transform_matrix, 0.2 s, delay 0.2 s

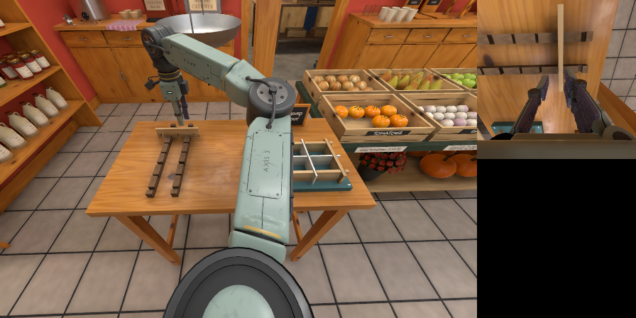R 790 211 107, -1 0 -100, 100 0 -1, 28. Base. Head 0 48. Camera 235 0 496, 67 0 -74, 0 -100 0
matrix: 0.001 1.000 -0.008 0.790 1.000 -0.001 -0.003 0.211 -0.003 -0.008 -1.000 0.107; gripper: 0.028
base: 0.000 0.000 0.000
head: 0.000 0.839

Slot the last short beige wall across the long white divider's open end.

matrix: -0.023 1.000 0.002 0.800 1.000 0.023 0.000 0.246 0.000 0.002 -1.000 0.087
